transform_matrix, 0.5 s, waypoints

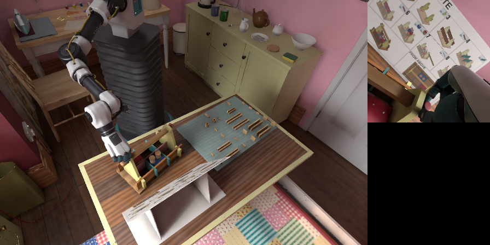R 381 -731 184, -1 -6 -100, 93 -37 2, 4, tips 15 32 124, 16 58 125, 7 45 63, -10 43 56, -22 42 51. Base. Camera 773 -1116 966, -23 63 -74, 93 37 3
matrix: 0.366 0.931 -0.006 0.381 0.929 -0.366 -0.065 -0.731 -0.063 0.018 -0.998 0.184; gripper: 0.004; thumb: 0.015 0.032 0.124; index: 0.016 0.058 0.125; middle: 0.007 0.045 0.063; ring: -0.010 0.043 0.056; little: -0.022 0.042 0.051
base: 0.000 0.000 0.000

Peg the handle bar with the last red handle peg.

matrix: 0.366 0.931 -0.006 0.381 0.928 -0.366 -0.065 -0.731 -0.063 0.018 -0.998 0.188; gripper: 0.012; thumb: 0.015 0.027 0.124; index: 0.016 0.064 0.126; ring: -0.011 0.043 0.055; little: -0.021 0.041 0.052
